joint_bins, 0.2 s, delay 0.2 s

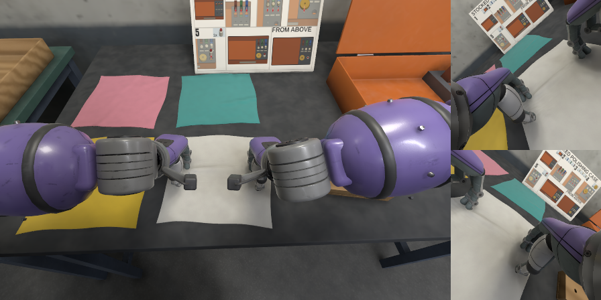R joints 110 40 -109 134 29 -83 102, 417 -72 15, 2 1 -100, 100 5 2, 35, tips 14 12 125, 23 62 126, 7 62 125, -10 40 66. L joints 92 50 -89 135 25 -82 82, 423 103 15, 2 0 -100, -99 12 -2, 31, tips 14 -16 125, 24 -61 126, 6 -62 125, -10 -40 66. Torso joints 392. Base. Head 0 54. Camera 171 0 441, 59 0 -81, 0 -100 0

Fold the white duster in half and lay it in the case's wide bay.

128 126 128 128 130 126 128 64 128 128 128 128 127 128 128 125 128 128 128 128 128 128 128 128 128 128 128 32 128 125 128 128 130 128 128 131 128 128 128 128 128 128 128 128 128 128
